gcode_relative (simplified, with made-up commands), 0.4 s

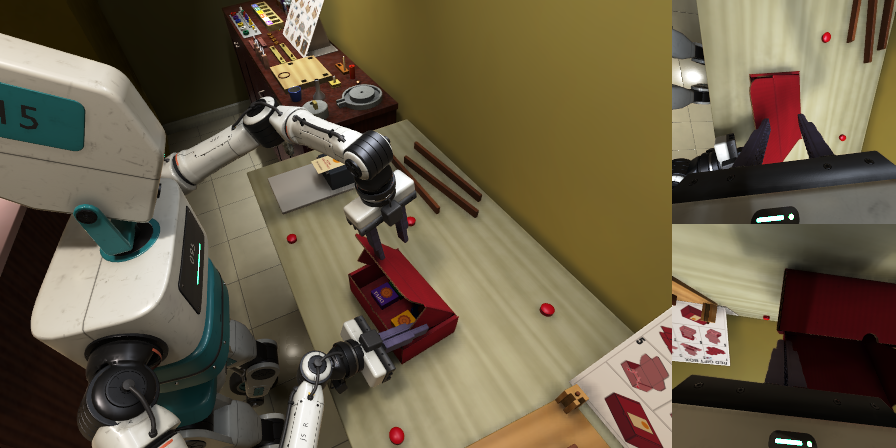R 560 -138 108, 92 26 -29, -27 96 1, 2. L 533 -13 259, 16 5 -98, 92 35 17, 52. Base. Camera 382 -484 874, 6 67 -74, 97 -21 -11

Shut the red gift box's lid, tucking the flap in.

T1 G91 G1 X-0.1 Y-0.7 Z0.1 A0.0 B0.0 C0.0 S4.4
T2 G91 G1 X-21.3 Y-5.9 Z-33.8 A0.2 B-0.1 C-0.7 S52.0
